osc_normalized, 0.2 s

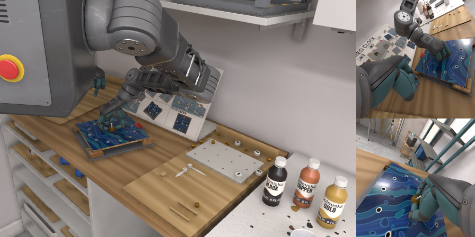R 467 -95 931, 0 0 -100, -35 94 0, 14, tips 17 26 107, 18 67 108, 7 43 74, -10 40 66. L 602 0 1024, 0 0 -100, 9 100 0, 0, tips 21 -44 80, 17 -48 124, 7 -44 74, -10 -40 66. Base. Camera -573 -341 1522, 89 -1 -45, 2 -100 6

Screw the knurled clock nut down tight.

[-0.001, 0.001, 0.005, 0.001, -0.002, 0.227, 0.70, 0.000, 0.000, 0.000, 0.000, 0.000, 0.000, 0.000, 0.000, 0.000, 0.000, 0.000, 0.000, 0.000, 0.000, 0.000, 0.000, 0.000, 0.000, 1.00, 0.000, 0.000, 0.000, 0.000, 0.000, 0.000, 0.000, 0.000, 0.000, 0.000, 0.000, 0.000, 0.000, 0.000, 0.000]
